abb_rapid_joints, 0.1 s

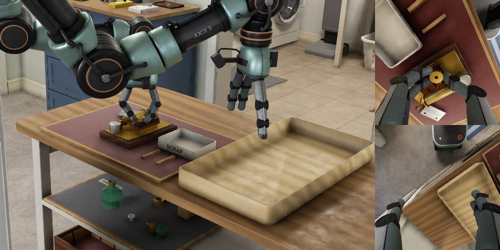R joints 30 -10 87 -10 -117 -89, 564 -184 257, 0 1 -100, 0 100 1, 126, tips 0 -75 146, 12 74 147, -12 74 147. L joints 3 12 90 12 -93 -3, 445 301 80, 0 1 -100, -100 5 0, 17, tips 0 17 145, 12 -17 146, -12 -17 147. Torso joints 889. Base. Camera 124 -1253 693, 26 89 -37, 96 -27 4
T_ROB_R: MoveAbsJ [30.1,-10.0,86.8,-9.9,-116.5,-89.2], vmax, fine, tool0;
T_ROB_R: g_MoveTo 126.1;
T_ROB_R: Set_thumb [0.0,-74.9,145.6];
T_ROB_R: Set_index [11.5,73.7,146.7];
T_ROB_R: Set_middle [-11.5,73.7,146.7];
T_ROB_L: MoveAbsJ [2.8,11.9,90.4,12.1,-92.6,-2.7], vmax, fine, tool0;
T_ROB_L: g_MoveTo 17.3;
T_ROB_L: Set_thumb [0.0,17.5,145.2];
T_ROB_L: Set_index [11.5,-17.3,146.2];
T_ROB_L: Set_middle [-11.5,-16.6,146.6];
Set_torso [889.4];
Set_base [0.0,0.0,0.0];

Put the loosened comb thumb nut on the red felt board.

T_ROB_L: MoveAbsJ [3.1,11.7,90.1,11.8,-92.8,24.6], vmax, fine, tool0;
T_ROB_L: g_MoveTo 2.3;
T_ROB_L: Set_thumb [0.0,7.5,142.2];
T_ROB_L: Set_index [11.5,-10.3,144.2];
T_ROB_L: Set_middle [-11.5,-8.6,144.6];
Set_base [-0.1,-0.1,0.0];
